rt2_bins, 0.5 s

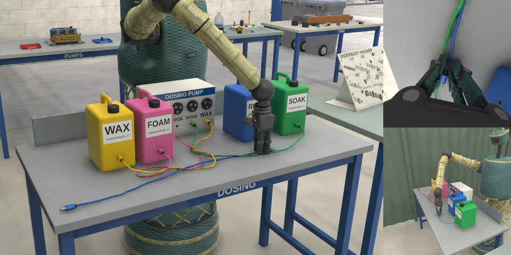R 787 -32 25, 2 6 -100, -96 27 0, 19. Base. Camera 2029 -1114 719, -80 49 -35, 52 85 1

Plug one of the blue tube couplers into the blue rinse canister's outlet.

0 128 128 131 128 128 135 254 128 128 128
